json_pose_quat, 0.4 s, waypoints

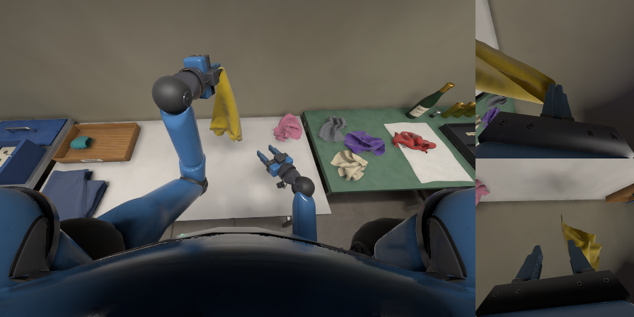R 471 -120 274, 84 47 -28, -49 87 0, 50. L 579 70 578, 91 -30 -28, 31 8 95, 2. Base. Head 0 60. Camera 97 0 861, 50 0 -87, 0 -100 0
{"right": {"position": [0.471, -0.120, 0.274], "rotation": [0.582, -0.203, 0.773, 0.151], "gripper": 0.050}, "left": {"position": [0.579, 0.070, 0.578], "rotation": [0.515, 0.604, 0.523, 0.310], "gripper": 0.002}, "base": [0.000, 0.000, 0.000], "head": [0.001, 1.048]}

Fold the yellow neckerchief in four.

{"left": {"gripper": 0.000}}
